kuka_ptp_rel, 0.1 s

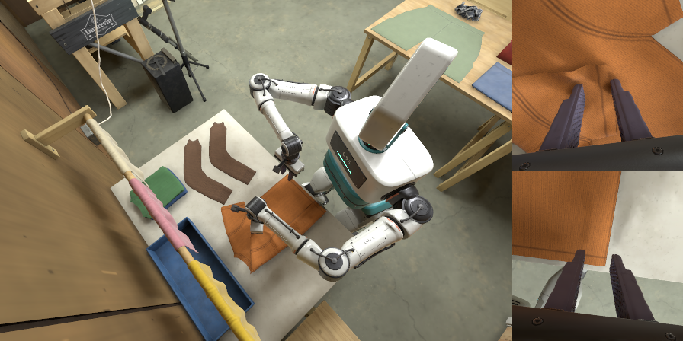R joints 90 41 -92 135 -92 88 75, 293 -130 57, 0 0 -100, 33 -94 0, 33. L joints 90 12 -99 78 92 -82 41, 497 25 18, 0 0 -100, -42 -91 0, 35. Torso joints 281. Base. Camera 566 283 1152, -12 -40 -91, -93 37 -4

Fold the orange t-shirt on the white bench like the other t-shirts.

L: PTP_REL {A1 -0.02, A2 0.21, A3 -0.01, A4 0.14, A5 -0.04, A6 0.03, A7 -0.06}
L: GRIP(24.7)
